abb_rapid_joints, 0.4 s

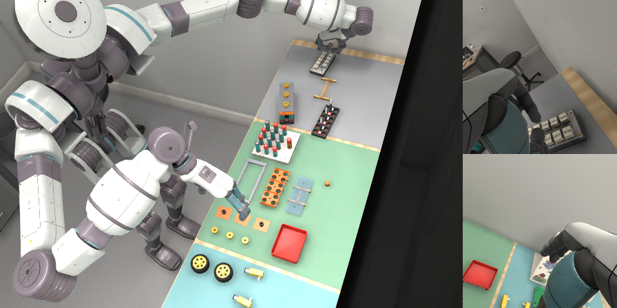R joints 101 48 -66 126 -120 97 -110, 628 -121 410, 1 0 -100, 100 0 1, 119, tips 21 -14 152, 30 130 154, 6 130 155. L joints 85 66 -86 44 86 -111 166, 492 833 83, -6 -1 -100, 98 17 -6, 1, tips 24 -42 132, 27 -74 135, 9 -54 91. Torso joints 514. Base. Camera 1128 -562 1558, -40 42 -82, 83 54 -14
T_ROB_R: MoveAbsJ [100.6,47.8,-65.8,125.7,-119.8,97.2,-110.4], vmax, fine, tool0;
T_ROB_R: g_MoveTo 119.0;
T_ROB_R: Set_thumb [21.3,-13.6,151.9];
T_ROB_R: Set_index [30.0,129.6,153.6];
T_ROB_R: Set_middle [5.7,130.3,154.5];
T_ROB_L: MoveAbsJ [84.7,66.3,-85.8,44.4,86.4,-110.9,166.4], vmax, fine, tool0;
T_ROB_L: g_MoveTo 1.2;
T_ROB_L: Set_thumb [24.0,-42.3,131.9];
T_ROB_L: Set_index [26.8,-74.3,134.5];
T_ROB_L: Set_middle [8.9,-53.6,90.6];
Set_torso [514.0];
Set_base [0.0,0.0,0.0];

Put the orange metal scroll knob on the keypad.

T_ROB_R: MoveAbsJ [100.5,47.8,-65.9,125.7,-119.9,97.1,-110.5], vmax, fine, tool0;
T_ROB_R: Set_index [30.0,129.5,153.6];
T_ROB_R: Set_middle [5.7,130.2,154.5];
T_ROB_L: MoveAbsJ [89.7,70.5,-86.0,65.0,83.4,-115.1,170.2], vmax, fine, tool0;
T_ROB_L: g_MoveTo 7.9;
T_ROB_L: Set_thumb [23.8,-37.8,132.9];
T_ROB_L: Set_index [25.8,-78.6,135.4];
T_ROB_L: Set_middle [8.9,-54.4,92.6];
Set_base [0.0,0.1,0.0];
